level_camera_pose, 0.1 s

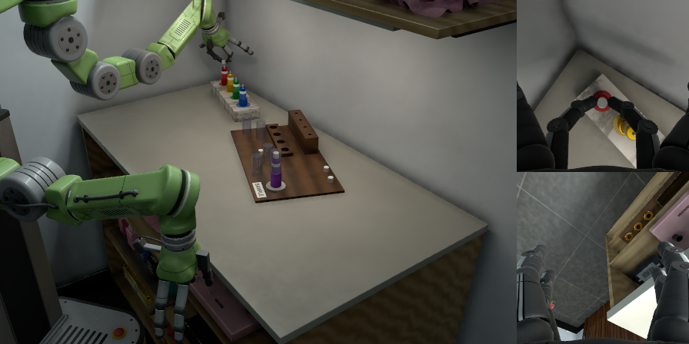R -143 716 724, 0 100 0, 28 0 96, 126, tips 18 -74 147, 18 74 147, -18 74 147, -18 -74 147. L -127 609 1872, 25 80 54, 91 0 -42, 126, tips 18 100 130, 18 -102 130, -18 -14 147, -18 14 147. Base. Camera 1556, 0 51 86, 100 1 0
R464679431500600500528500596126t500500500i500500500m500500500r500500500 L468652718525580554591500458126t500500500i500500500m500500500r500500500 B500500500

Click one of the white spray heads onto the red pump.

L469654719525580554591500458126t500498501i500499499m500505497r500495498
